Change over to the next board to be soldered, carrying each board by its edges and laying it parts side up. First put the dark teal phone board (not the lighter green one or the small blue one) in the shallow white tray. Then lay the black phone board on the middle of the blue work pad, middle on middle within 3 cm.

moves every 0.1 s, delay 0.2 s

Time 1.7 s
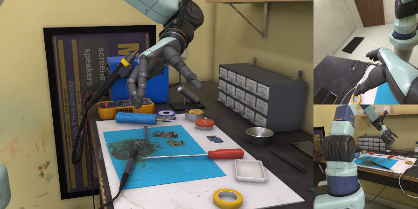C516 R507541408531559425406506466096t515488623i521606624m504606625r487607622l472604602e441460435

hold
Rm500498500
Ri498500500m500481499r500489501l500498501
Ri496500500m500456485r500458494l502476507
Ri495500500m502446462r502437467l506446496
Rm502461457r503451448l507440468
Ri498500500m502484470l505463455
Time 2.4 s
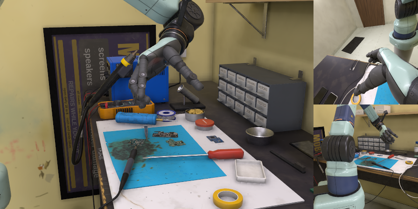C516 R507541408531559425406506466085t515488623i518605624m504571616r487575619l473588608e441460435

Rl501490466
Rm500499494
Rt500501500i500499500m500500496r500501495l500501494
R499500502504501498500t500512501i500489501m500500497
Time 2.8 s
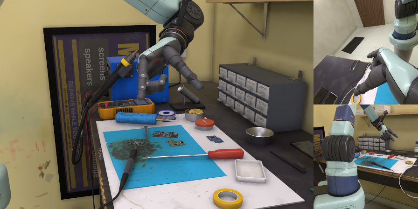C516 R507541408531559425406506466072t515488623i515605624m506544578r490539571l479538564e441460435

R497501506511503495500t500515501i500487501
R494502511520507492500t500513498i500485494
R492503515527510489500t500511492i500486486
R491503518532514488500t500512484i500489484
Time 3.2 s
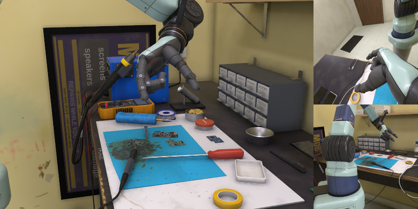C516 R506542409532564430406512469052t515501624i515593625m506544574r490540566l479539560e438457432

R490504520535517488500t501512493i500497502
R490505520535520489500t500516496i501487498m500500497r500500497l500501498
R490505520535523490500t499501497i500499498m500499500r499500500l500501500
R490506521533525492500t500507496i502490493m500500499r500500499l500500499
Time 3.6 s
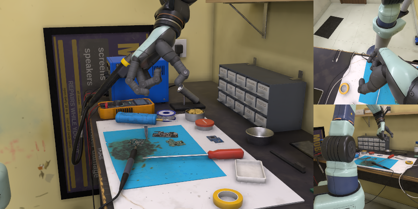C516 R503544417532582453406534496031t516516613i515580616m506544574r490540566l479539560e430451422

R490507520532527494500t502515494i503486493m500500497r500500497l501500497
R490508520530529497500t501495498i500505498m500500501r500500501l501500501e486494486
R490508520529531499500e489495489
R491509521526534501500i498513501r500500502l500500502
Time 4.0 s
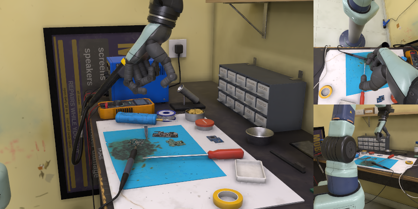C516 R499546425530593479415536539009t516529608i518564607m506544571r490540563l479539557e424447415

R491509520523536502500r500500501
R491510520520537504500
R491510519517538506500
R492511520514539507500
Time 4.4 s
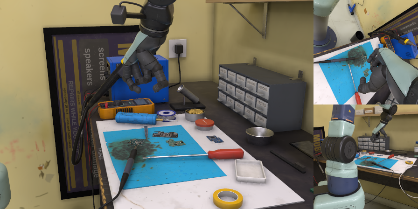C516 R495550434524597497442517579030t516516608i516578608m506543574r490540566l479539559e420446412

R493510519510540508500
R493511519507541508500
R493512518505541508500
R492514518504542507500
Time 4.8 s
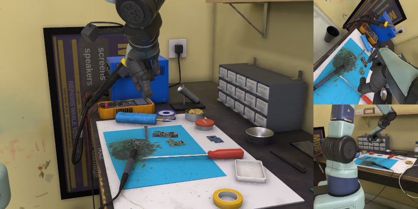C516 R492553441516599503487499599030t516516608i516579608m506543574r490540566l479539559e415444411

R493515517503542506500
R492517517503542505500
R493518517502541505500
R493520517501541504500
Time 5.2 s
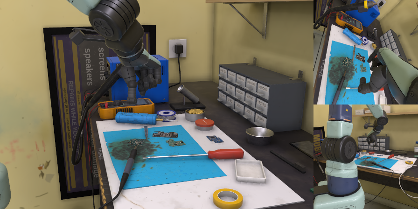C516 R490559447508600502539496592030t516516608i516579608m506543574r490540566l479539559e408443411

R493521516501542503500
R493523515501542502500
R493524515500542502500e512503515
R493525514500540502500e518505521
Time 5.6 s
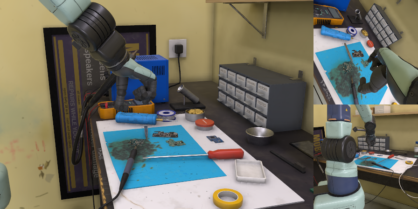C516 R487566453503600501580497560030t516516608i516579608m506543574r490540566l479539559e407443412

R493524514500538501500
R495522511500532500500
R496518509499525500500
R498512505499516500500
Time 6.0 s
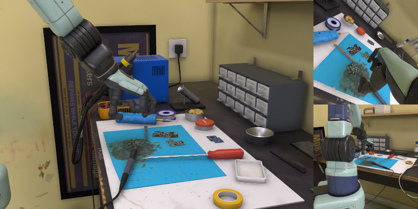C516 R485575458501600501599499513030t516516608i516579608m506543574r490540566l479539559e414445420

hold
hold
hold
R504512501500499500500
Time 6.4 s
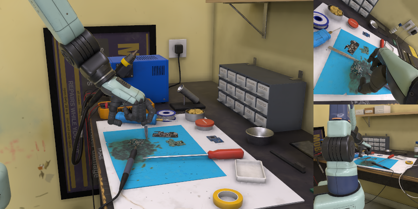C516 R484579460501600500600499494030t516516608i516579608m506543574r490540566l479539559e418447424

R507524501500498500500
R507532501
R504530501
R503523501
